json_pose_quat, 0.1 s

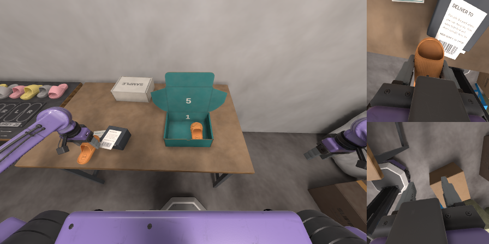R 333 -589 150, -1 0 -100, 3 -100 0, 58. L 399 456 124, 0 1 -100, -1 -100 -1, 55. Base. Head 0 53. Camera 125 0 673, 60 0 -80, 0 -100 0
{"right": {"position": [0.333, -0.589, 0.150], "rotation": [0.001, -1.000, -0.014, 0.003], "gripper": 0.058}, "left": {"position": [0.399, 0.456, 0.124], "rotation": [0.004, -1.000, 0.007, 0.001], "gripper": 0.055}, "base": [0.000, 0.000, 0.000], "head": [-0.001, 0.921]}

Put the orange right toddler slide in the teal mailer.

{"right": {"position": [0.332, -0.589, 0.150], "rotation": [0.001, -1.000, -0.015, 0.003]}, "left": {"position": [0.425, 0.389, 0.127], "rotation": [0.000, -1.000, 0.007, -0.002], "gripper": 0.051}, "base": [0.000, 0.000, 0.001]}
